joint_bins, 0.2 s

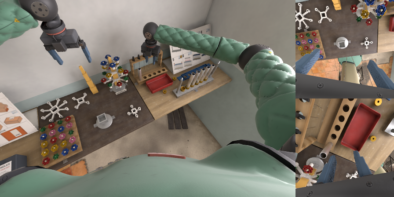R joints 66 35 -78 98 70 -90 90, 786 -102 240, 0 0 -100, -49 -87 0, 40. L joints 74 60 -68 130 -91 101 -111, 588 253 464, 0 0 -100, 0 -100 0, 110. Torso joints 947. Base. Camera 135 -6 840, 52 -6 -85, -12 -99 0

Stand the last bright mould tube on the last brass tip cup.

129 111 124 113 126 129 122 93 128 128 128 128 128 128 128 255 128 128 128 128
